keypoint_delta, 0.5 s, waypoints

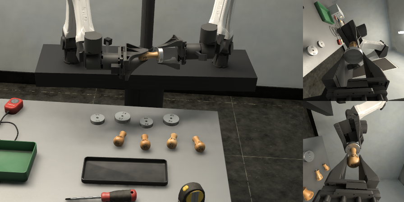R 20 795 1522, 100 0 6, 1 -99 -14, 33. L 75 798 1529, -99 1 -14, -4 -97 25, 52. Camera 1035, 3 54 84, 100 -5 0

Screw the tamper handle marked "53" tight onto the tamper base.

R499498499501534505501465493 L501498501500502499499492498
